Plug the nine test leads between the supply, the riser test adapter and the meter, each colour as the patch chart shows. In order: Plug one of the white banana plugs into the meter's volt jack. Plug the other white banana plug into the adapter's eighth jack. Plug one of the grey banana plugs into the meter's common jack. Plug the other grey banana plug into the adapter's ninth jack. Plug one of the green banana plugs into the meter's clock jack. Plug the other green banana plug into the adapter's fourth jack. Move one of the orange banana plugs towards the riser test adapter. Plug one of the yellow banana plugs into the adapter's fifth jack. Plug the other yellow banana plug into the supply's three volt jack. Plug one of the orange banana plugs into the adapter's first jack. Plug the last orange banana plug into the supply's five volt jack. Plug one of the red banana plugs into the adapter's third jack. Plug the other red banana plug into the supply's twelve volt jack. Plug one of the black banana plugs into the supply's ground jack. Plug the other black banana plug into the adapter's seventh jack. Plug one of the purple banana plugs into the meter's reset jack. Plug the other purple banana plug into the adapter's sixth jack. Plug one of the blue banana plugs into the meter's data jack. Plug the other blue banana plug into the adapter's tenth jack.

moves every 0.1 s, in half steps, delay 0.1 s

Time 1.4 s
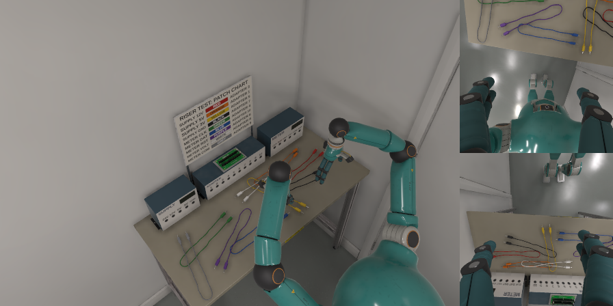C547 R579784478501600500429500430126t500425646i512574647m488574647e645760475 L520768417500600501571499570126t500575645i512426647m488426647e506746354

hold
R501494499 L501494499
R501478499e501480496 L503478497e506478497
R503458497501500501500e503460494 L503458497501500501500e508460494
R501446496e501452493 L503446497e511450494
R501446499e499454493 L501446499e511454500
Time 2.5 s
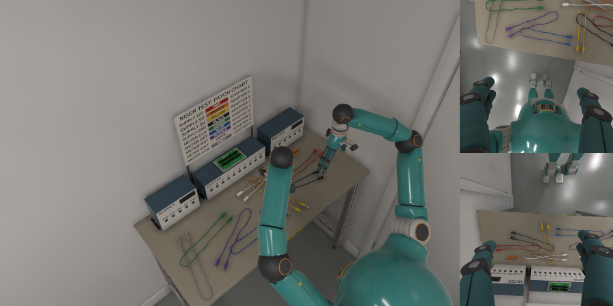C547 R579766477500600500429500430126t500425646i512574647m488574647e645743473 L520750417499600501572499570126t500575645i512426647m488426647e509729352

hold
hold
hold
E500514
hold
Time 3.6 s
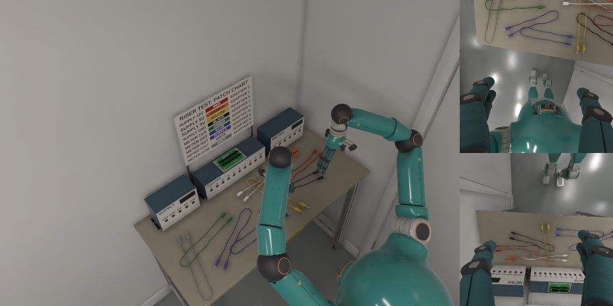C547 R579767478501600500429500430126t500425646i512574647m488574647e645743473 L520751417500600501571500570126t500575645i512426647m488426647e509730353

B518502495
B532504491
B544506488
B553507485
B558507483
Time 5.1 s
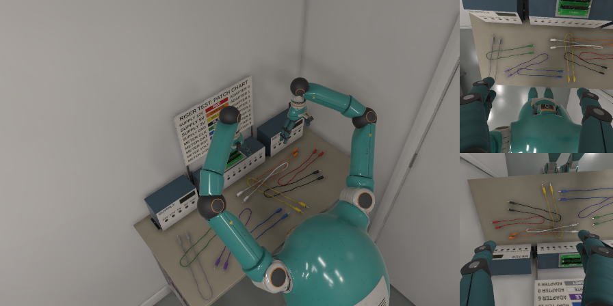C547 R549767519501600500421500439126t500425646i512574647m488574647e614743507 L484751466500600501579500561126t500575645i512426647m488426647e465730403

hold
hold
hold
hold
hold
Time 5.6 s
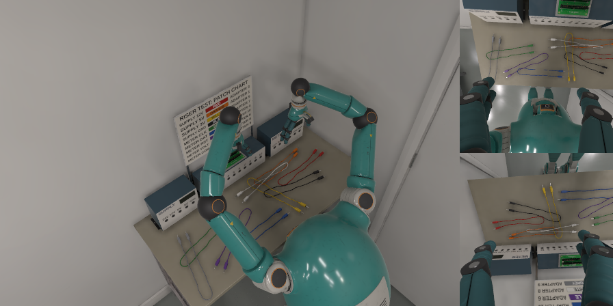C547 R549767519501600500421500439126t500425646i512574647m488574647e614743507 L484751466500600501579500561126t500575645i512426647m488426647e465730403

hold
hold
E500506
E501525
E501547
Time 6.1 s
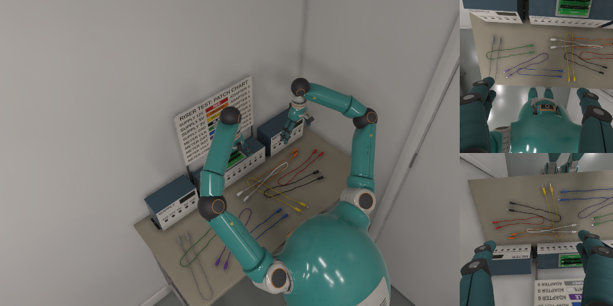C547 R549767519501600500421500439126t500425646i512574647m488574647e614743507 L484751466500600501579500561126t500575645i512426647m488426647e465730403

E501557
E501545
hold
hold
hold
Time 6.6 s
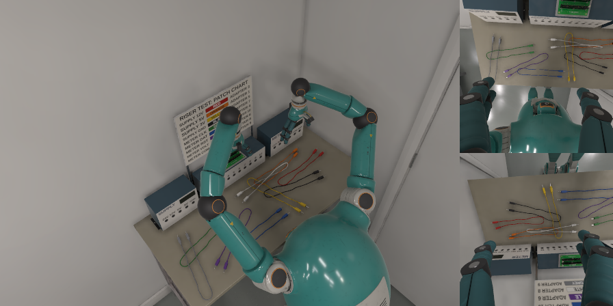C547 R549767519501600500421500439126t500425646i512574647m488574647e614743507 L484751466500600501579500561126t500575645i512426647m488426647e465730403

hold
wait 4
L503502502502502497500
L511504506503504492500
L517506508504506488500
L523508510508506483500e489504494
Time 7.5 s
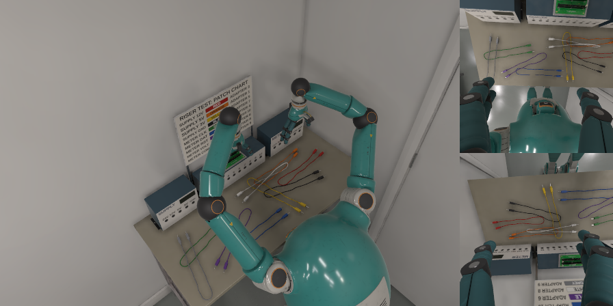C547 R549767519501600500421500439126t500425646i512574647m488574647e614743507 L485752467504600503580495559126t500575645i512426647m488426647e464731403

L527508511509508479500e486506489
L533506510510510475500e483508489
L540504514513510470500e480510490
L547502514514508465500e476514489
L553496511515508461500e474516487
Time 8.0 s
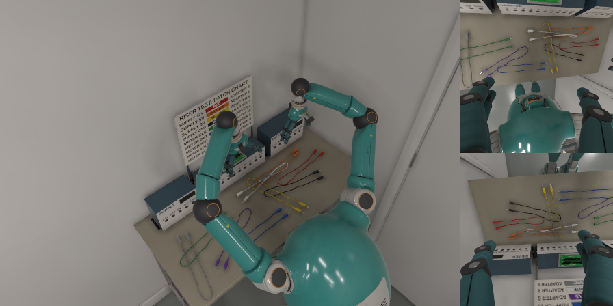C547 R549767519501600500421500439126t500425646i512574647m488574647e614743507 L495753470527596511581471551126t500575645i512426647m488426647e459733400

L554486509516508457500e472516483
L557478509518506451500e469520481
L558466507518504448500e470520479
L553458506516500444500e468524480
L548444504516496441500e467524477
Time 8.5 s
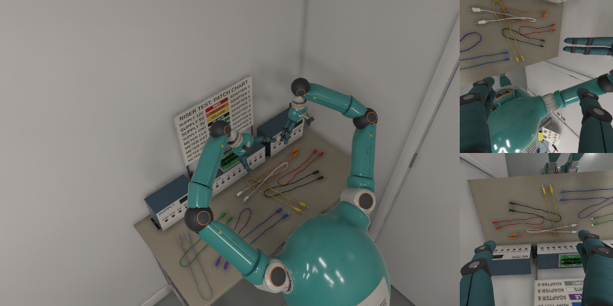C547 R549767519501600500421500439126t500425646i512574647m488574647e614743507 L510748473562576521565436540126t500575645i512426647m488426647e453737397

L536438506514492437500e467526474
L525430507511488435500e468528473
L511424509508482435500e469528471
L496426515502476436500e471528469
L480432522497472436500e474526472
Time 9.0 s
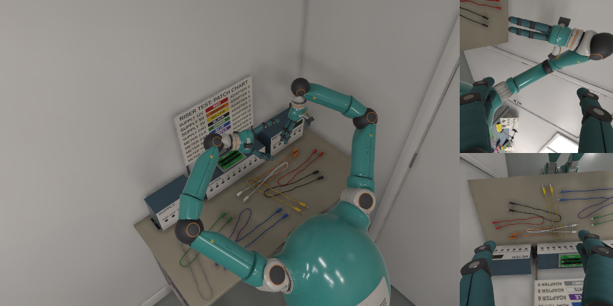C547 R549767519501600500421500439126t500425646i512574647m488574647e614743507 L520727475591521537508406535126t500575645i512426647m488426647e444745388

L467442530491468437500e476528476
L452456536484466439500e477528477
L441470540478464440500e480526477
L430484541474462442500e483522476
L421504542470460444500e484522478
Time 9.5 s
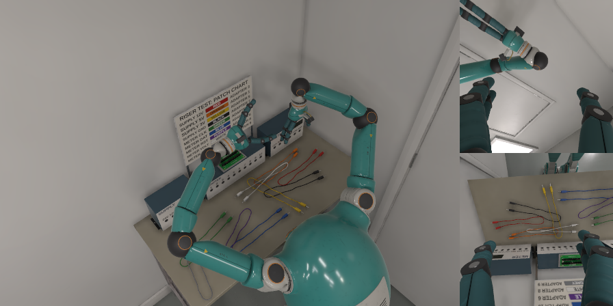C547 R549767519501600500421500439126t500425646i512574647m488574647e614743507 L507713485574479564445426539126t500575645i512426647m488426647e438752381

L416522539468460447500
L413544533464460449500
L413560526460460451500
L415578517458460457500e490518474
L419594506455460460500e490520477
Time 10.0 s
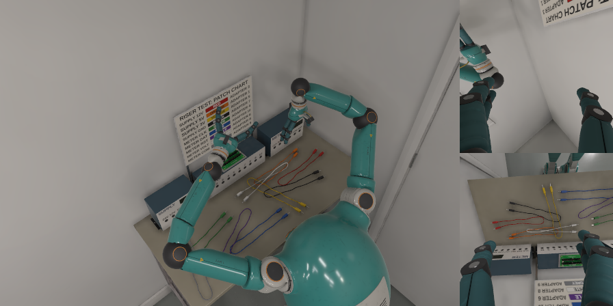C547 R549767519501600500421500439126t500425646i512574647m488574647e614743507 L483723495533480592407475527126t500575645i512426647m488426647e434758375

L425608495453462463500e491520475
L432614483453462466500e493518477
L442618470452464470500e494516478
L452618457451466475500e497510478
L459618448450468479500e499506479
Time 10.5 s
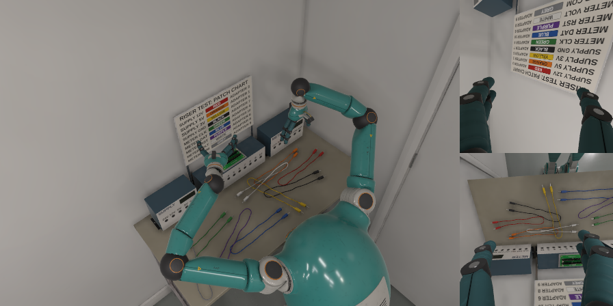C547 R549767519501600500421500439126t500425646i512574647m488574647e614743507 L463755491497518598401513495126t500575645i512426647m488426647e432763368

L466614440451470482500e498508480
L472606432454472484500e499508482
L478598427456474488500e498510483
L484588424457476490500e498510486
L488576425461478492500e500506487
